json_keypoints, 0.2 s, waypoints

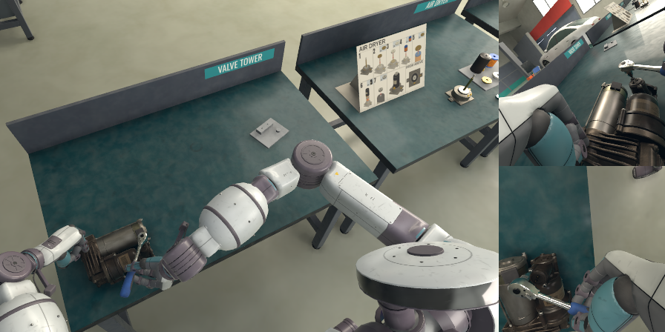R 648 437 122, 65 68 -33, -33 -13 -93, 12, tips 22 41 152, 34 71 154, 10 76 154. L 812 538 97, 12 -16 -98, -55 81 -20, 0, tips 30 -55 100, 25 -63 154, 8 -54 93. Base. Camera 209 401 1134, 45 -37 -81, -58 -81 5
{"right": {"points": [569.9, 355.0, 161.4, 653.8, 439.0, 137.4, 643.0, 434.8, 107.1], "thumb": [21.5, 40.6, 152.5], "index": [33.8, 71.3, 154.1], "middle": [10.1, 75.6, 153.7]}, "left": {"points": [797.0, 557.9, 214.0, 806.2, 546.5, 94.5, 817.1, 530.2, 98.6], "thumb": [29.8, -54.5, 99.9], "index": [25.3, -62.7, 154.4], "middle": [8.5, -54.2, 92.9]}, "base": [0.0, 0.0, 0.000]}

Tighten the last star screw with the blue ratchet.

{"right": {"points": [575.9, 357.7, 156.5, 658.2, 440.4, 126.4, 651.3, 438.0, 107.6], "thumb": [34.1, 86.1, 130.3], "index": [31.7, 59.0, 149.5], "middle": [6.9, 46.9, 138.0]}, "left": {"points": [800.7, 557.5, 192.5, 807.7, 548.2, 72.7, 818.6, 531.8, 76.2], "thumb": [29.7, -54.3, 99.8], "index": [24.6, -67.0, 154.5], "middle": [8.2, -54.0, 92.5]}, "base": [0.0, -0.1, 0.000]}
